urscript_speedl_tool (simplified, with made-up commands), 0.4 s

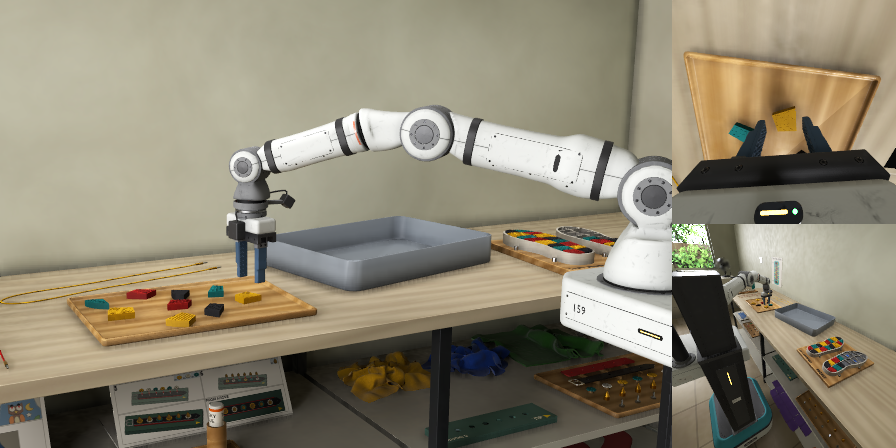R -169 431 1697, -1 100 0, 65 0 -76, 52. Base. Camera 492, 0 19 98, 100 -1 0

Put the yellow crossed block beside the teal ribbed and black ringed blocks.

speedl(in_tool([0.002, -0.001, 0.067, 0.00, 0.00, 0.00]), a=5)
rq_move(135)
set_base([0.000, 0.000, 0.000])
